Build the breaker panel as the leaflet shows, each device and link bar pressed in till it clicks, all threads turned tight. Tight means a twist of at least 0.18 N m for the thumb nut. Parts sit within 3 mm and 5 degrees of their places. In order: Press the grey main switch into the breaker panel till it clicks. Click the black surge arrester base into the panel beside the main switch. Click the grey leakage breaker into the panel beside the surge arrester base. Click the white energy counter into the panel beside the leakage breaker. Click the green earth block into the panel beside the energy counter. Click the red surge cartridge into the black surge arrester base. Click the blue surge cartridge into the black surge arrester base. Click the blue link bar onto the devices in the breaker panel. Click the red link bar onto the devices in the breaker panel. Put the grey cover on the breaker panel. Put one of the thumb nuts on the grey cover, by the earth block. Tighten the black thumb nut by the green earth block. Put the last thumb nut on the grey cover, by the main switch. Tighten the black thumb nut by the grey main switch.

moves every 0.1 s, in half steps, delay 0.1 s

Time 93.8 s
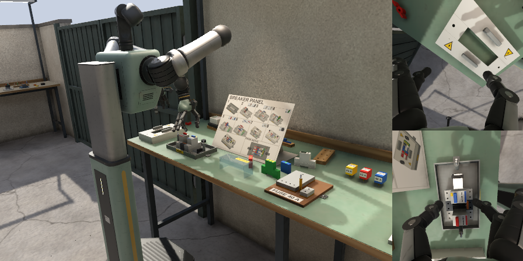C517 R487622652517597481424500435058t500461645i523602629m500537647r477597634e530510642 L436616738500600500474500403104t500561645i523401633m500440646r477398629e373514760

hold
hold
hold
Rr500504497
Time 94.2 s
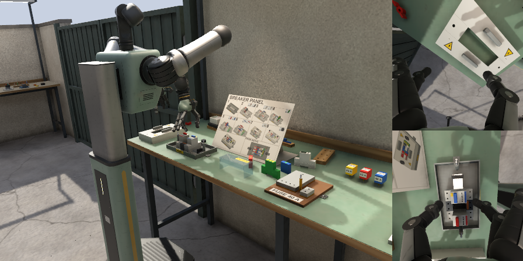C517 R487622652517597481424500435058t500461645i523602629m500537647r477597634e529510642 L436616738500600500474500403104t500561645i523401633m500440646r477398629e373514760

L502498496
hold
Rr500504496
R500498498 L500498496
Rr500504497
B499498500
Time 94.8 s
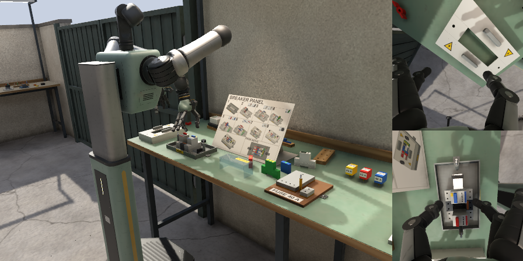C517 R487622652517597481424500435058t500461645i523602629m500537647r477600632e529510642 L437616738500600500474500403104t500561645i523401633m500440646r477398629e374514760

B497492500
Rr500501499 B493484500
B489475500
B486466500
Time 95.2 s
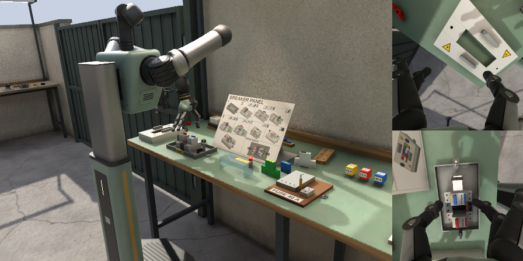C517 R488622650517597480424500435058t500461645i523602629m500537647r477603629e531510638 L438617735500600499474499403104t500561645i523401633m500440646r477398629e375514757

B482458500
R501500494500500500500 B479452501
B478448500
B477444500
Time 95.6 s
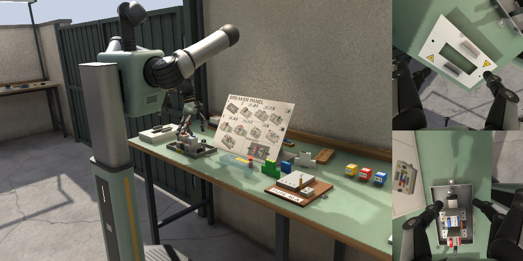C517 R494622634517597480424500435058t500461645i523602629m500537647r477602629e538510620 L444616720500600500474500403104t500561645i523401633m500440646r477398629e382514739

B474439500
B473438501
B473437500
B473436500
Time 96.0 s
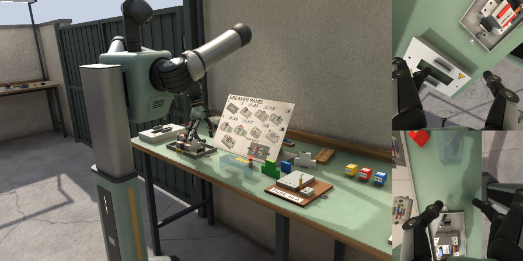C517 R505622606517597480424500435058t500461645i523602629m500537647r477602629e548510595 L455616691500600500474500403104t500561645i523401633m500440646r477398629e392514714

B474439500
B475441500
B477446500
B480451500
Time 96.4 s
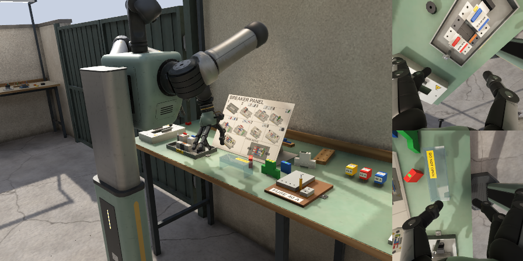C517 R515622581517597480424500435058t500461645i523602629m500537647r477602629e558510568 L464616666500600500474500403104t500561645i523401633m500440646r477398629e402514686

B482456501
B485464501
B487472500
B491480500
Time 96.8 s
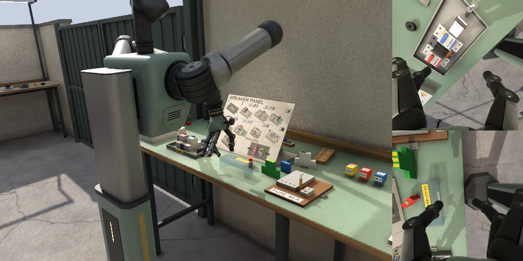C517 R524622558517597481424500435058t500461645i523602629m500537647r477602629e566510548 L473616643500600500475500403104t500561645i523401633m500440646r477398629e410514666

B495487500
hold
hold
hold
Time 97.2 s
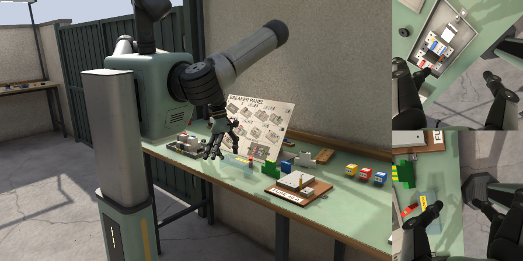C517 R526622552517597481424500435058t500461645i523602629m500537647r477602629e569510542 L476616637500600500474500403104t500561645i523401633m500440646r477398629e413514660

hold
hold
hold
hold
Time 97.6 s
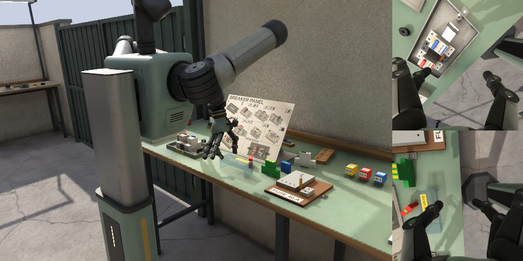C517 R526622553517597480424500435058t500461645i523602629m500537647r477602629e568510542 L475616638500600500474500403104t500561645i523401633m500440646r477398629e412514660

hold
hold
hold
R514500503502490500500t500498500m500502500
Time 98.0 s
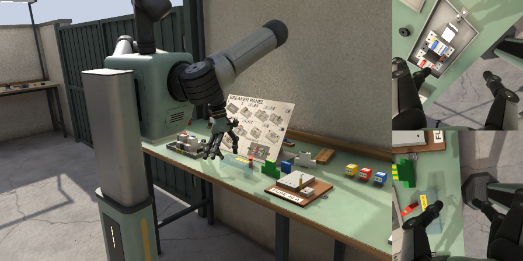C517 R526622552517597480424500435058t500461645i523602629m500537647r477602629e568510542 L475616638500600500474500403104t500561645i523401633m500440646r477398629e412514660

R533500507502480502500t500496500m500504500
R549500512502472504500
R560500515504466504500
R564500517504462504500
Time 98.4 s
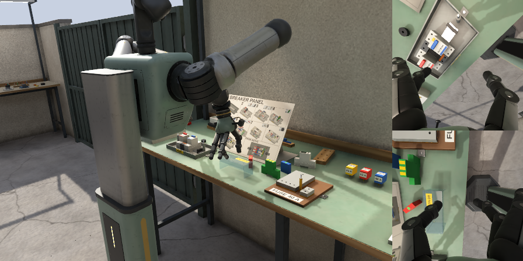C517 R531622554518597483431500427061t500460645i523602629m500539647r477602629e571510537 L475616638500600500474500403104t500561645i523401633m500440646r477398629e412514660

R564500517502462504500
R562500517502462504500
R562500519503462506500e521498446
R562500517503462506500
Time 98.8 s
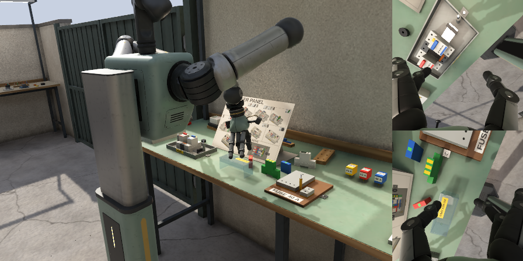C517 R545622559518598490454499411065t500458645i523602629m500540647r477602629e578510526 L475616638500600500474500403104t500561645i523401633m500440646r477398629e412514660

R562498517502462504500
R562500517502462504500
R562500517503462506500
R562500519503462506500e518522456
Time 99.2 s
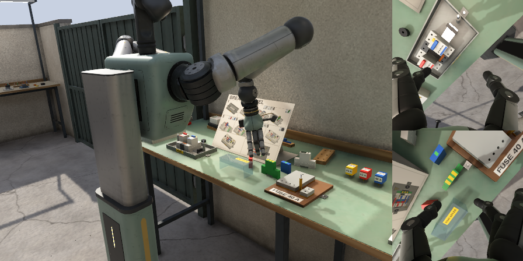C517 R558622563516599496481499402065t500458645i523602629m500540647r477602629e582510515 L475616638500600500474500403104t500561645i523401633m500440646r477398629e412514660

R562500519500462504500e517528466
R562500517498462504500
R562500519500462504500e510520477
R562500519501462506500e510526481
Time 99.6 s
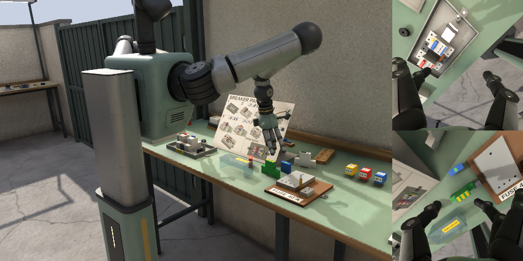C517 R572623568512599501509500400065t500458645i523602629m500540647r477602629e585514507 L475616638500600500474500403104t500561645i523401633m500440646r477398629e412514660

R560500519499464506500e506518497
R562500519498462504500
R562500519498462504500
R560500519498462504500e503518514
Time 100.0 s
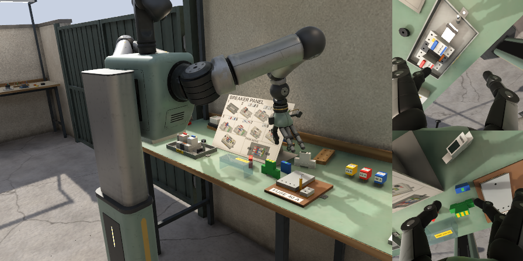C517 R588623573507600503540500408065t500458645i523602629m500540647r477602629e586518505 L475616638500600500474500403104t500561645i523401633m500440646r477398629e412514660

R560498519498462504500e502522524
R562500519498462504500
R562500521498462502500e496512541
R560502519496464502500e496522545
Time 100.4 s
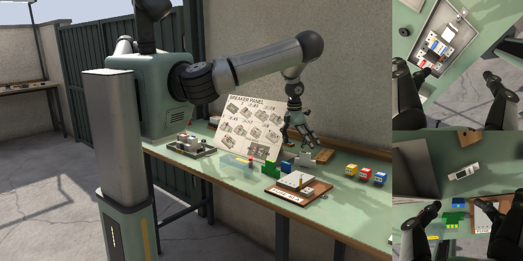C517 R601623578502600503564500423065t500458645i523602629m500540647r477602629e586520509 L475616638500600500474500403104t500561645i523401633m500440646r477398629e412514660

R552508518496466502500
R531514509498474502500
R512514503498484500500
R502508498
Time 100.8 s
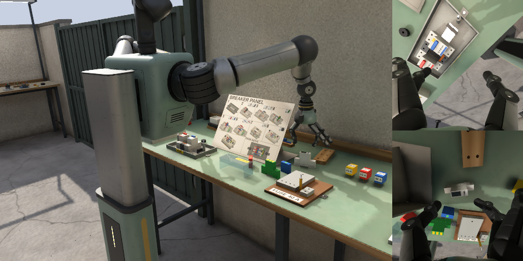C517 R612625582500600500581501441065t500458645i523602629m500540647r477602629e585524517 L476616638500600500474500403104t500561645i523401633m500440646r477398629e412514660

hold
hold
hold
hold
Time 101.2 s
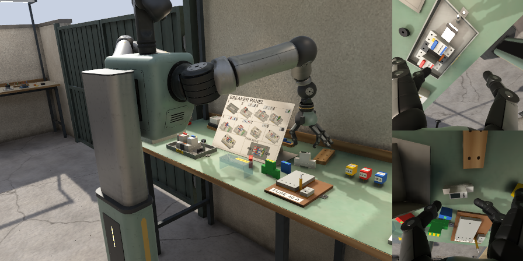C517 R612626581500600500582500443065t500458645i523602629m500540647r477602629e585525518 L475616638500600500474500403104t500561645i523401633m500440646r477398629e412514660

R500520498500498500500
R502542496t500502500m500498500
R502552496t500503500m500496500
R500550498502500500500t500513498i500496503m500480496r500497503
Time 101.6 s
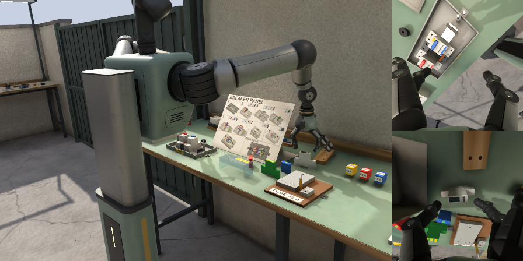C517 R613631581500600500583500444065t500458645i523602629m500540647r477602629e585527519 L475616638500600500474500403104t500561645i523401633m500440646r477398629e412514660

R498540498t500502500i500501500m500498500r500500499
R498530498
R498514498r500501499
Rt500498500i500501499
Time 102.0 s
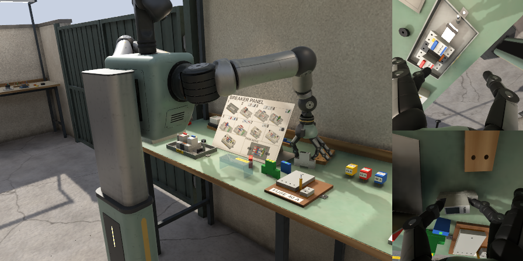C517 R613641581500600500583500444054t500463645i523602629m500535647r477599632e586533520 L475616638500600500474500403104t500561645i523401633m500440646r477398629e412514660

Rr500502498
Rt500502500m500498500r500503497
Rt500505500m500494500
R500500498t500509500m500491500
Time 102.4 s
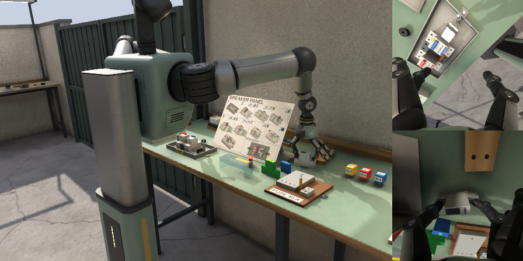C517 R613641581500600500583500444056t500462645i523602629m500536647r477599632e586533520 L475616638500600500474500403104t500561645i523401633m500440646r477398629e412514660

Rt500511500m500489500
Rt500505499i500499501m500493498r500503497
Rt500517495i500497503m500475491r500501499
R498500498t500528489i500495505m500459480r500498502
